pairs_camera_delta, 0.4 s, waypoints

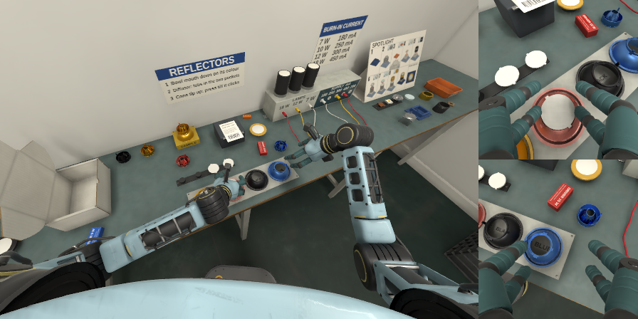R 220 -19 669, -38 19 90, 70 -58 42, 74, tips 19 -45 131, 19 45 131, -19 45 131, -19 -45 131. L -26 79 661, 18 -17 97, 97 20 -15, 41, tips 19 29 131, 19 -29 131, -19 -29 131, -19 29 131. Base. Camera 1456, 0 -58 -82

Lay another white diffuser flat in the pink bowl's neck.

R: grip=+1 thumb thumb_x=+0 thumb_y=+1 thumb_z=+0 middle middle_x=+0 middle_y=+0 middle_z=+0 ring ring_x=+0 ring_y=+0 ring_z=+0 | L: position x=+0 y=+4 z=+3 rotation rx=+0.8 ry=+0.2 rz=-0.1 grip=+12 thumb thumb_x=+0 thumb_y=+6 thumb_z=+0 index index_x=+0 index_y=-6 index_z=+0 middle middle_x=+0 middle_y=+1 middle_z=-1 ring ring_x=+0 ring_y=-1 ring_z=-1 | base forward=+0 left=+0 turn_left=+0.0
